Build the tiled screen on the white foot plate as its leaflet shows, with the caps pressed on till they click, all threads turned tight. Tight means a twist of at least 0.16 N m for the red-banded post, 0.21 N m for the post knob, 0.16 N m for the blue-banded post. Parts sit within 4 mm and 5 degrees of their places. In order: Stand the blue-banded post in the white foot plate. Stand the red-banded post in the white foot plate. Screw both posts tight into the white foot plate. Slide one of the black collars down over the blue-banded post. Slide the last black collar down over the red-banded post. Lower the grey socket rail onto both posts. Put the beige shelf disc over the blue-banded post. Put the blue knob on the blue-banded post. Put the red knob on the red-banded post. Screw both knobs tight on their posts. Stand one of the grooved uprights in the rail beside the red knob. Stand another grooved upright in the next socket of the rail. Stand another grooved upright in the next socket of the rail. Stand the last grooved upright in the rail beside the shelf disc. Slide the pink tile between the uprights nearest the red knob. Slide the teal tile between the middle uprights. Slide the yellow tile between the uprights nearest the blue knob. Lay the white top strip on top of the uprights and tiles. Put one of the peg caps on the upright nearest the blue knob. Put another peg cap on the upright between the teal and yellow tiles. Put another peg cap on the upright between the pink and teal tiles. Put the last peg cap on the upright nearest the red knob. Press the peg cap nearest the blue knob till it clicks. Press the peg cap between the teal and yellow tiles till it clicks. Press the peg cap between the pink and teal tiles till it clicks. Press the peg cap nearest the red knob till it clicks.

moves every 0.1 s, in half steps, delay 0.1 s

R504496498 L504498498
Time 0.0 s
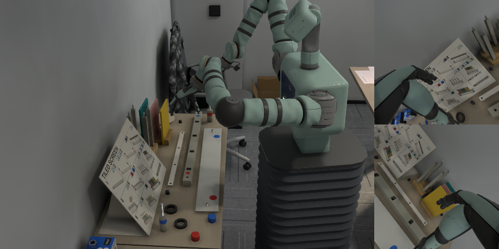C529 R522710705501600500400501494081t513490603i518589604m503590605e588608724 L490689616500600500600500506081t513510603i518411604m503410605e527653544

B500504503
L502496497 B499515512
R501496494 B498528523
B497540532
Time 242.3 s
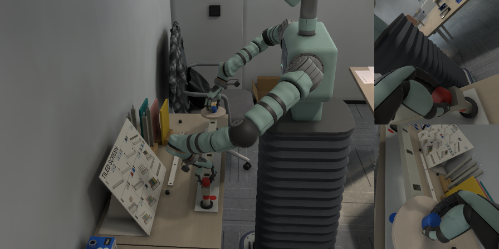C529 R523746727501600499413501451024t514520604i518556605m504557605e597675778 L508749586500600501403500477024t512480604i518443605m504443605e538673545

R501498503503604502500e545612434 L499498497499600502500
R501498506503606502500 L499498497497602501500
R501498506502604501500 L499496497497602501500
R501498503503604499500 L499496497499602502500
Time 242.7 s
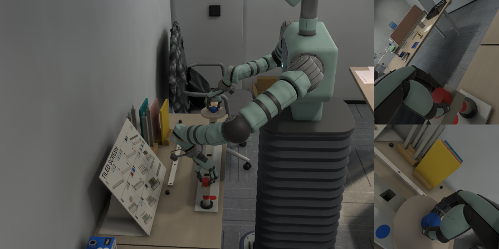C529 R522746727500600499404500527024t514520604i518556605m504557605e607698765 L508749586500600500415500552025t512481604i518443605m504444605e533674553

R502498504503596499500 L501496498499594502500
R503498502503574499500 L500496500499574502500
R503498502503550499500 L498496499500550500500
R503498502503524499500 L498496499500524500500
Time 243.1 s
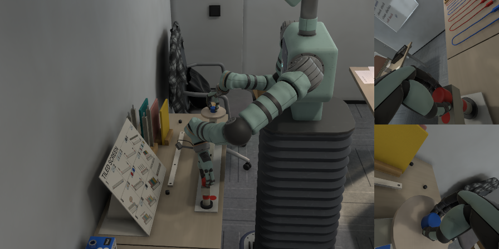C529 R522746728500600499440501580024t513519604i518556605m504557605e605717739 L508749585501600500462500593024t515481604i517443605m503445605e534675553

hold
R505498503 Lt498480494m501506498
L500496500501498503500
hold
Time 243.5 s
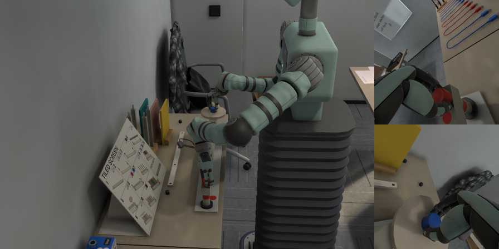C529 R522746728500600500445500583024t512519604i518555605m504557605e604719733 L507749585501600500469500595024t515481604i518444605m503445605e534676552

hold
Rt502512498i499491498m500495499 Lt498488498i500509498m501504499
Rt500502500i500498500m500499500 Lt500498500i500502500m500501500
Rt500499500i500501500m500501500 Lt500501500i500499500m500499500
Rt500499500i500501500m500502500 Lt500501500i500498500m500499500
Rt499499500i499502500m500502500 Lt500502500i500498500m500498500
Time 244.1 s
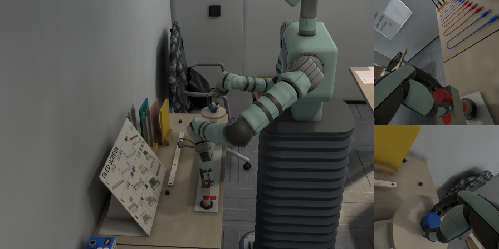C529 R522746728500600500445500584027t512518605i519557606m504558605e604719733 L507749585500600500468500595026t515482605i518443606m503444605e535676552

Rt499498500i499502500m500503500 Lt500502500i500497500m500498500
Rt500494500i499508500m500507500 Lt499507500i500492500m500491500
Rt500491499i499511499m500509500 Li500491500m501487499
Rt501494500i500508500 Lt498505500i500493500m501491500
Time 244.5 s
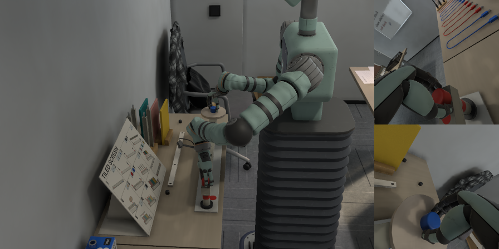C529 R522746728500600500445500583037t512514605i518563606m504563605e604719733 L507749585500600500468500595037t514487605i518437606m503437605e535676552

Rt501498500i500504500m499504500
Lm500501500
Lm500501500
R502496501498498503500 L502498501500502504500
R502496501493494507500 L504498500497504512500
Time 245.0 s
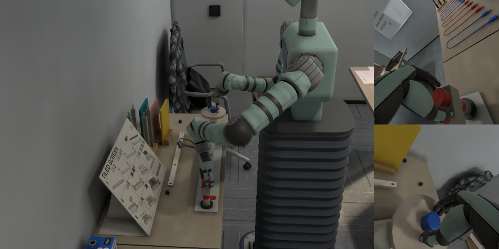C529 R522746728500600500445500583047t513510605i518569606m503569605e604719733 L507749585500600500468500595046t513490605i518432606m503431605e535676552

R503498502488490512500 L506498501495506520500
R505498503483486516500e531476557 L508498502493508526500
R507498504481482519500 L508498502492508532500
R506500506479482522500 L508498502491508537500
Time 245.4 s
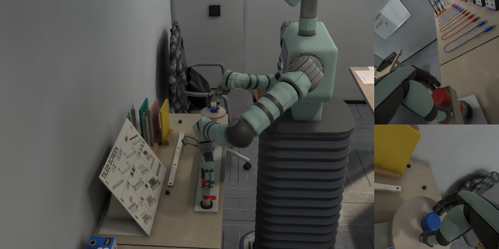C529 R522746728492599492439502579046t513510605i518569606m503569605e609716741 L507749585486599497472499596046t513490605i518432606m503431605e536677550

R504500505479482522500 L507498500491510534500
R505498503479480522500 L507500500491510534500
R503498502477480521500 L507500500493508531500
R503500502478482520500 L504500500494506525500
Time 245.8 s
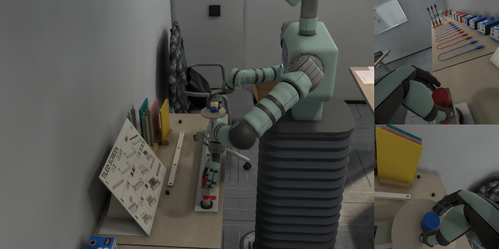C529 R523746729479594475427502569046t513510605i518569606m503569605e618708753 L508749586459591492480499598046t513490605i518432606m503431605e537679550

R503500502481486519500 L502498501497504517500
R503500502486488515500 L503498499
R502500501492492509500
R502500501495496504500
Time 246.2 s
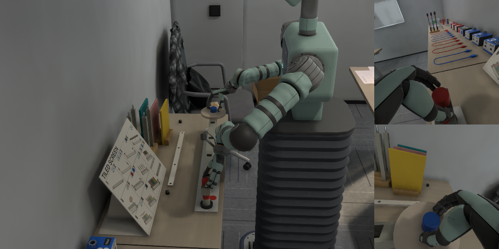C529 R523746729470586459419500559046t513510605i518569606m503568605e624701759 L508749586448585491483500599046t513490605i518432606m503431605e538680550

hold
Rm500501500
hold
R499498497t500505500i500496500m500496500 Lt500495500i500504500m500505500
R498498496i500495500 Li500505500
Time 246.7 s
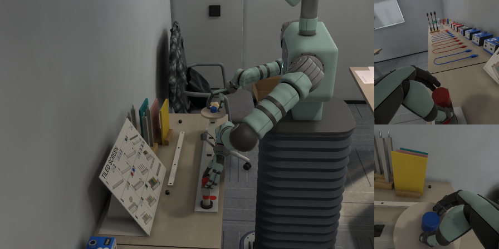C529 R523746729469585457418500558046t513510605i518569606m504568605e625700760 L508749586448585491483500599046t513490605i518432606m503431605e538680550

R499498494t500505500i500495500m500495500 L500496500t500495500i500505500m500502500
Rt500504500i500494500m500495500 Lt500496500i500506500m500500499
Rt500504500i500494500 Lt500496500i500506500
Rt500504500i500494500m500496501 Lt500496500i500506500
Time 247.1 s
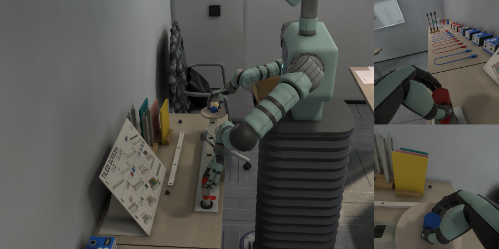C529 R522746728469585457418500558035t513515605i518563606m504563605e624701760 L508749586448585491483500599037t513485605i518438606m503433606e538680550

Rt500504500i500494500m500496501 Lt500496500i500506500
Rt499500500i500494500m500495500 Lt500496500i500506500
Rt500499500i500499500m500494500 Lt500491498i500507498m500503500
Rm500494499 Lt501478494i499515495m500508499
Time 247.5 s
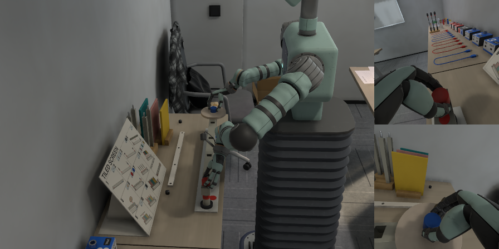C529 R522746728469585457418500558029t513517605i518557606m504559606e624701760 L508749586448585491483500599032t513482605i518443606m503432605e538680550

Rt500502499i500497499m500499499 Lt503467486i499522490m500512497
Rt501515497i499488497m500496498 Lt503466485i499523490m500513497
R503498499500504500500t503530491i499479493m500492497 L504496500500504500500t504465484i498525489m500515496
R504498500500512500500t504540482i498472487m500486494 L504496498499514502500i495523490m500516496
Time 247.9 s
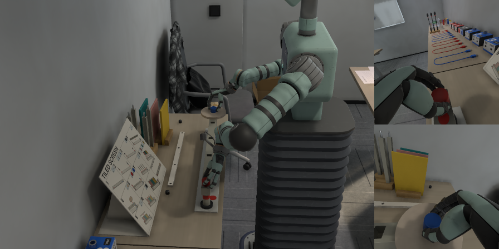C529 R522746728469585457419500558026t513518604i518556606m504557605e624701760 L507749586448585491483500599027t513479604i524447605m504433605e538680550

R506498499500522500500t505538483i498474488m500488495 L507498497502522501500t505464483i493522490m500516496
R507496497500530500500t505538483i497475489e510538450 L510498495502528501500i495525488m500506499
R506496499502534501500t507539482i497474488m500488496 L509496494500534500500
R506498499502536501500m500486495 L509496494500536500500
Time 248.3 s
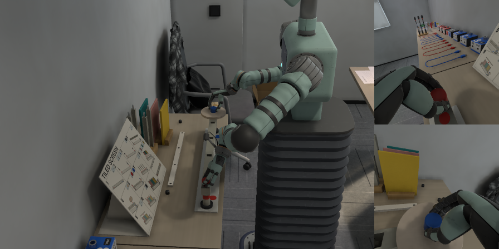C529 R522746728463585463430501572024t510520604i520555606m504557605e626706752 L507749586447585501501500600022t514478604i518446605m503441603e540679547

R506498501500538500500m500485494 L508496495500538500500
R506498501500538500500 L508496495500538500500
R509498501502538501500 L508496495500536500500t500464482m501502500
R511500502502536501500t512537483e494526430 L509494496500536500500
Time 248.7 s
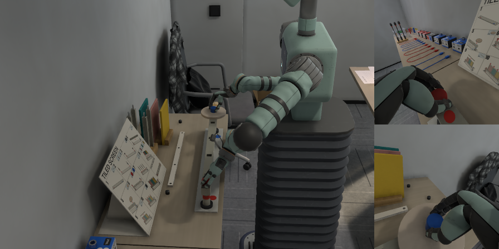C529 R522746727455585473449501586023t507521604i518554606m504558605e627716736 L507749585449585513525501597021t518479604i519447605m503443602e541674542

R510500504500530500500e491518445 L510494495501530498500i498521490
R507500504500518500500t515537482m500484493e493510470 L510496495503516499500
Lt496466482i498523489m500508498
Lt498467483
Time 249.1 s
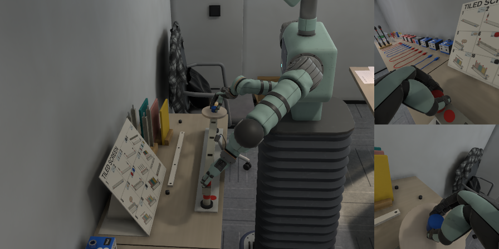C529 R522745727450585482467500594022t505520603i518551605m504558605e625719725 L506749586452585523544500590013t521472602i516451604m504443603e542670539

Rt518539482i499478489
Rt512525493i499487495m500491497 Lt497482492i499511495m500504499
R505502503t501505500i500498500m500499500 L514498497500502500500t498509503i499498500m500499500
Rt494499499i500502500m500502500 Lt498513504i500495501m500497500
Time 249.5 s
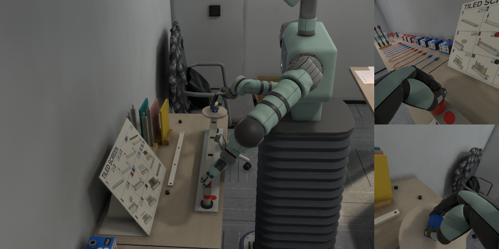C529 R522745728450585483467500595021t511520604i517550605m504556604e625719725 L506749586452585524544500590000t523459598i518455603m504446603e542669539

Rt494499499i500503500m500503501 Lt497514504i500495500m500496500
Rt496498499i500503500m500503501 Lt496514504i499496500m500496500
Rt497498499i500502500m500503501 Li499496500m500496500
Rt501494500i500509500m499508500 Lt492521504i499488501m500491501
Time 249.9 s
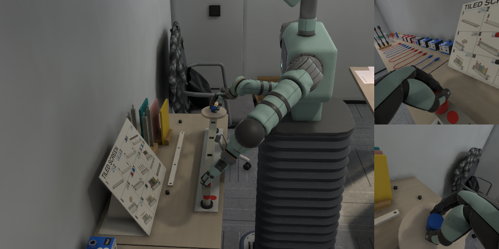C529 R522746727450585483468500595027t506517603i518555606m504560605e625720725 L507749585452585524545500589006t527465599i518449604m504442603e542669538

Rt505492501i499515499m499514500 Lt489531505i500481501m500487502
Rt506494501i499516499m499515500 Lt486535504m500490502
Rt505497501i500508500m499512500 Lt484527500i500492500m500496501
Ri500501500m499508499 Lt491504500i500499500m500501501
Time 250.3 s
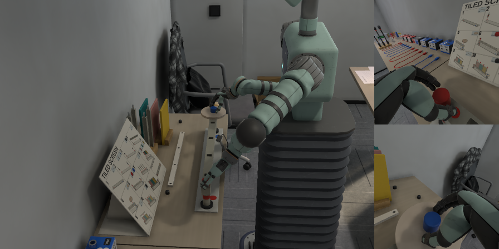C529 R523746728450585483468500595049t510510604i517571605m504573605e626720725 L508749585452585524545500589053t517495604i517431605m504430605e542669538

Rt502500500i500497500m499504500 Lt497492500
Rm499501500 Lt501489501
Rm499499501
R502498501m500498501
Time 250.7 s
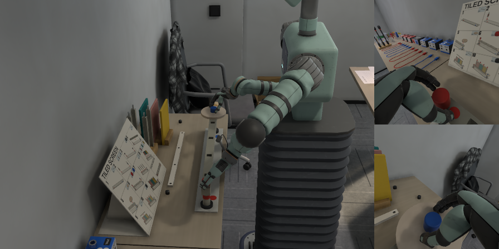C529 R523746728450585483468500595051t512510604i518569605m503577604e625720725 L508749585452585524545500589048t512492604i517431605m504431605e542669539

Rm500497501
Rm500496500
Rm500496500
Rm500496500
Rm500496500
R502498501500498500500 L502498501500496500500
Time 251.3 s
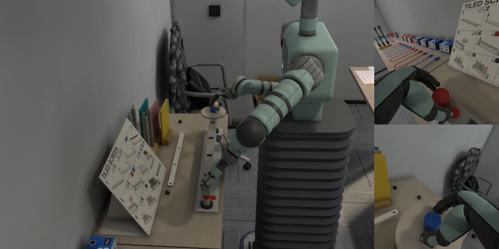C529 R523746728450585483468500595049t512510604i518569605m503574605e625720725 L508749585452585524545500589047t513490605i517431605m504431605e542669539

R502498501500490500500m500497500 L502498501500490500500
R500498500500482500500m500498501 L502496501500482500500
R501498503500474500500 L501496503500474500500
R501498503498470499500 L501496503500470500500
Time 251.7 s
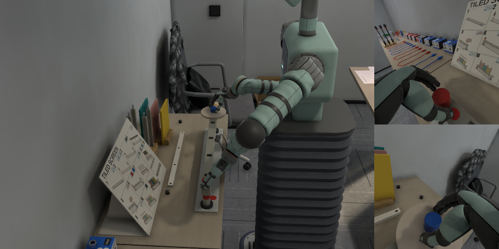C529 R523746728451585480461499592047t512510604i518569605m503570605e626718729 L508749585451585520537500593047t513490605i517431605m504431605e542671540

R501500503498468499500 L502498504500468500500
R499500502499466502500m500501500e502464574 L502498504500466500500
R499500502499466502500m500502500 L501496503500466500500
R499498502498466499500 L499498502500468500500
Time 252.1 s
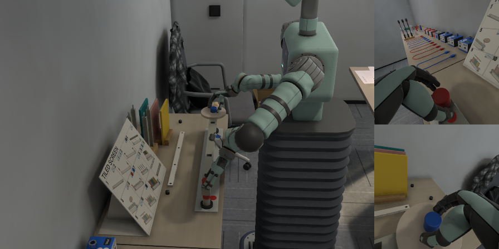C529 R523746728457585469440499580046t512510604i518569605m504569605e627712743 L508749585448585508514500599047t513490605i517431605m504431605e541677544

R499498502498468499500m500503500 L499498502500470500500
R497498501500472500500 L501498503500472500500
R500498500500478500500 L500498500499478502500
R500498500500486500500m499502501 L500496500499486502500
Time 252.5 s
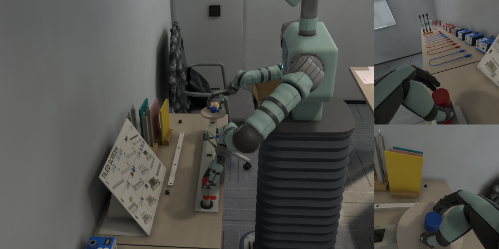C529 R523746728466585460424500565047t512510604i518569605m504570605e625704756 L508749585447585497492499600047t513490605i517431605m504431605e540681548

L503496499500494500500
hold
hold
hold
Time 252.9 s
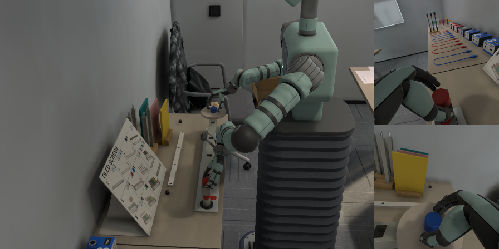C529 R523746728469585457419499558048t512510604i518569605m503571605e624701759 L508749585447585491483500599047t513490605i517431605m504431605e539681549

Rm500502500 L500498500
hold
L498498499
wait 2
R498498499t500502500i500498500m500499500 L499498502i500502500m500502500
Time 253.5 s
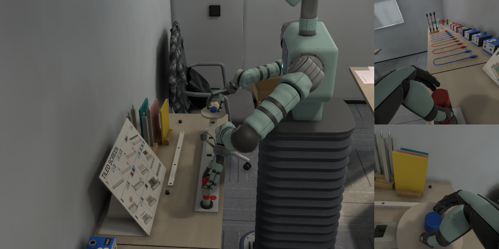C529 R523746728469585457419500558048t512510604i518569605m503572605e624701759 L508749585447585492484500599047t513490605i517431605m504431605e539681549

R496498500t500505500i500495500m500495500 Lt500496500i500505500m500505500
R497498498i500495500 L499496502m500505500
Rt500504500i500495500m500495500 Lt500496500i500505500m500505500
Rt500504500i500495500m500495500 Lt500496500i500505500m500501500
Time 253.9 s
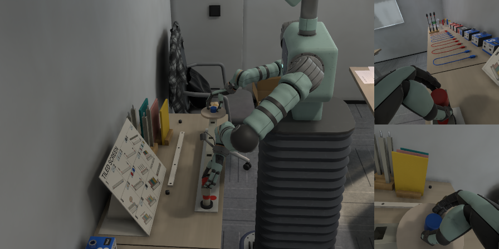C529 R522746728469585457419500558041t512513604i517565605m503568605e624702759 L507749585447585491484500599041t513488605i517435605m504434606e539681550

Rt500504500i500495500m500495500 Lt500496500i500505500
Ri500496500m500495500 Lt500496500i500505500
Rt500503500i500496500m500495500 Lt500496500i501505500
Rt500499500i500496500m500495500 Lt500495500i501505500
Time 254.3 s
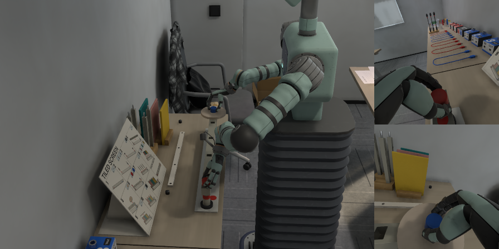C529 R522746727469585457419500558031t513517604i517559605m504562605e624702759 L507749585447585492484500599033t513483605i517442605m504434606e539681550

Ri500496500m500495500 Li500505500
Ri501500500m500495500 Lt500494499i500504499m500504499
Rt500501500i500499500m499500500 Lt502479493i499513495m500509497
R503498499500508500500t501516496i500490497m500496498 L503498499500508500500t504466486i499522491m500514496
R503498499500518500500t503530490i499481493m500491496 L503496499500518500500t504463483i499523490m500516495
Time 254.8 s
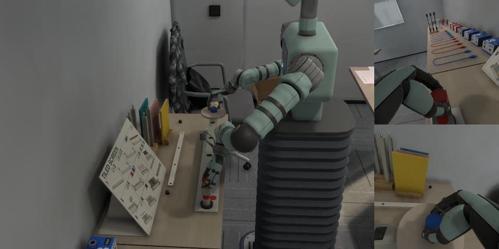C529 R522746727469585457419500558029t513516604i518557605m504558605e624702759 L507749585447585491484500599028t513480605i518445605m504434606e539681550

R504496498500528500500t504538483i499476489m500487495 L506496499500528500500t504464483i498523490m500518495
R506496499499534502500t504536484i499478490e510540442 L507496497500534500500i499523490m500518494
R506496501499536502500t505536484i499478490m501486495 L508496498500536500500
R507498504500536500500 L508494498500538500500i498520491
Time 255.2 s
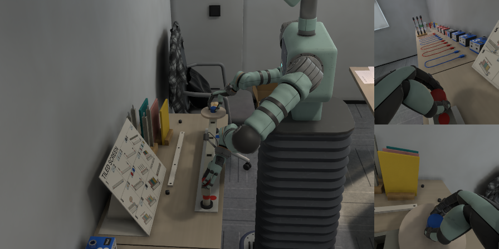C529 R521746727461585464431500573022t510521603i516553604m503558604e626709749 L506749585447585501503500600024t515478604i519449604m503435606e541679546

R509498505501538498500t508535484i501478490 L507494500502538501500t499465482
R509496505500538500500i499480491m500485494 L510496499501536498500
R507498504502536501500 L513496498501536498500t497468484
R507498504502532501500t507537483i497482492m499482494 L513498498503532499500
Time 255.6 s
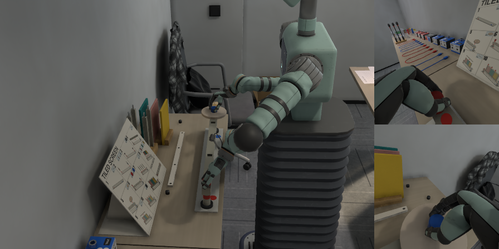C529 R521746727453585475454501589018t511522603i519548603m505557604e626717733 L506749585449585515530501595019t518475603i514451603m502436605e542674541

R507498504500520500500 L513498501503520499500t498469484i503518491
Rt507536482i497487493m500481493 Lt496486493i502517492m501515496
Rt502528485i498489494m501478491 L510498511t496492496i502516492
Rt500524487i499485492m501480492 Lt494496499i501513494m500511498
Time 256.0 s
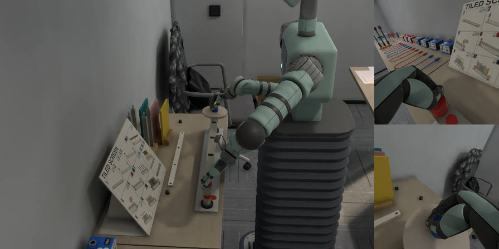C529 R521745727450585484468499595003t517533602i517541601m503556605e624720724 L506749584452585523544500590000t523452595i516455602m504440604e543670538

Rt498520488m500486494 Lt492499500i500510495m500510498
Rt496520488i499483491m499486494 Lt492501501i500508496m500509498
Rt498520488i499484491 Lt494502501i501509496
Rt496509495i500493496m499493497 Lt493509505i501502499m500506499
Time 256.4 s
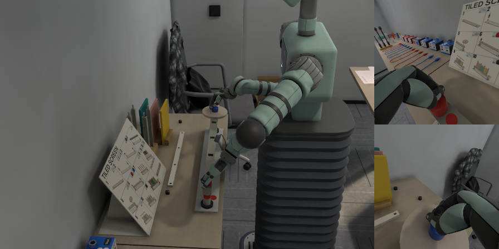C529 R521745728450585483468499595000t523541599i517541602m505551604e624720724 L507748585452585523544501590000t523453596i516455603m503439605e543669538

Rt492486504i501512502m499507500 Lt490524508i501488502m500498500
Rt490470506i501525503m499515501 Lt489534508i501478502m500493500
R509500501t490470505i500525502m499516500 Lt488538508i501479502m500492500
Rt488469504i499517501m499512500e500498507 Lt486543506m500494500
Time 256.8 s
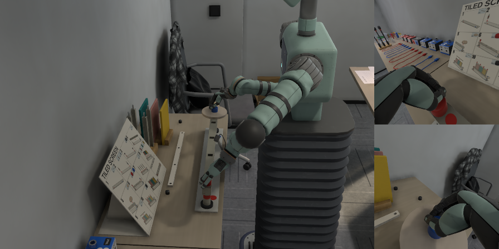C529 R521745728450585483468500595016t523531602i518557605m504561605e624720724 L506748585452584524544500590012t523462599i517440605m503435605e543669538

Rt488479500 Lt485539502
Rt496494500i500502500 Lt488521498
Rt500501500m500501500 Lt499499500
Rt502505500m500499500 Lt503489501
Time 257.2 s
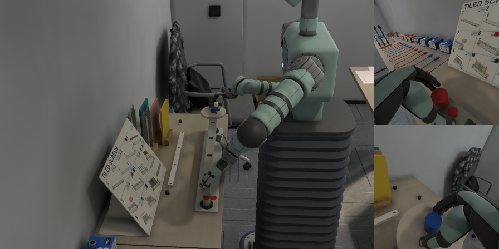C529 R522746728450585483468500595051t511506604i518568605m503570605e625720725 L508749586452585524544500590058t509502603i517432605m503431605e543670538

hold
Rt501502500
Lt501497500
hold
R503496502 L504494500
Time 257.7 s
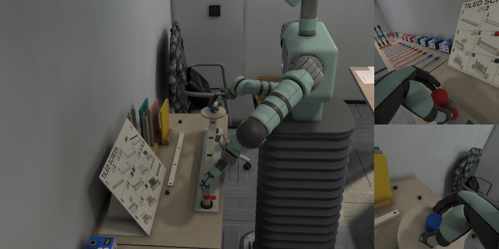C529 R522746728450585483468500595046t513510604i518568605m503569605e624720725 L507749586453585524544500590047t512491604i517432605m503431605e543670538

R511480505 L512480496
R521464508 L518464490
R524460507 L521460489
R522464506 L522464490
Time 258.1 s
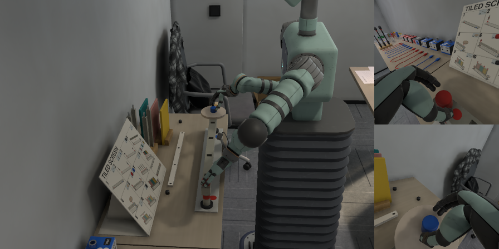C529 R524742729450585483468500595046t513510604i518568605m503569605e626719725 L509745584453585524544500590046t512490604i517432605m503431605e544667536

R514478504 L515478495
hold
hold
hold
